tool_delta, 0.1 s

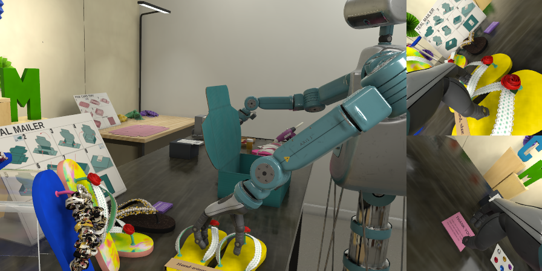R 138 357 1647, 8 100 0, -100 8 4, 35, tips 15 22 124, 21 72 126, 4 72 125. L 56 399 762, 0 100 0, 92 0 -38, 62, tips 15 -8 125, 21 -85 126, 4 -85 125. Base. Camera 1337, 1 19 98, 100 -4 0

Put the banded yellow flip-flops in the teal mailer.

R500500500500500500501t500500500i500500500m500500500 L500500505500500500499t500500500i500501500m500499501
